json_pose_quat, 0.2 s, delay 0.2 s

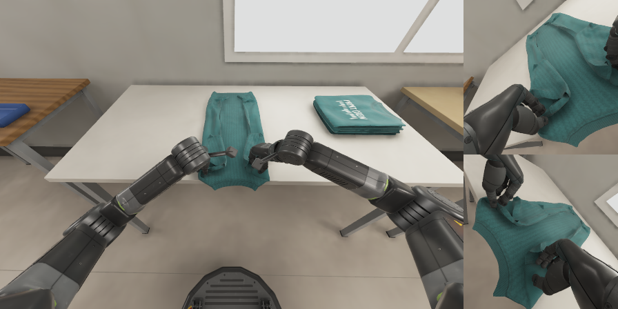R 498 -98 820, 0 1 -100, 87 49 0, 20, tips 15 29 124, 21 64 126, 4 64 125, -13 65 122, -28 67 109. L 486 98 825, -1 0 -100, -99 -17 1, 0, tips 15 -37 125, 21 -51 126, 5 -52 126, -12 -47 122, -28 -49 109. Base. Head 0 42. Camera 130 -1 1308, 66 0 -75, 0 -100 0
{"right": {"position": [0.498, -0.098, 0.820], "rotation": [0.001, -0.505, -0.863, -0.002], "gripper": 0.020, "thumb": [0.015, 0.029, 0.124], "index": [0.021, 0.064, 0.126], "middle": [0.004, 0.064, 0.125], "ring": [-0.013, 0.065, 0.122], "little": [-0.028, 0.067, 0.109]}, "left": {"position": [0.486, 0.098, 0.825], "rotation": [0.002, 0.764, -0.645, -0.002], "gripper": 0.000, "thumb": [0.015, -0.037, 0.125], "index": [0.021, -0.051, 0.126], "middle": [0.005, -0.052, 0.126], "ring": [-0.012, -0.047, 0.122], "little": [-0.028, -0.049, 0.109]}, "base": [0.000, 0.000, 0.000], "head": [-0.002, 0.734]}

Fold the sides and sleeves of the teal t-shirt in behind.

{"right": {"thumb": [0.015, 0.029, 0.125], "middle": [0.004, 0.065, 0.125]}, "left": {"position": [0.481, 0.097, 0.826], "rotation": [-0.020, 0.761, -0.648, 0.018], "thumb": [0.020, -0.073, 0.106], "index": [0.019, -0.030, 0.116], "middle": [0.005, -0.041, 0.120], "ring": [-0.012, -0.047, 0.121]}}
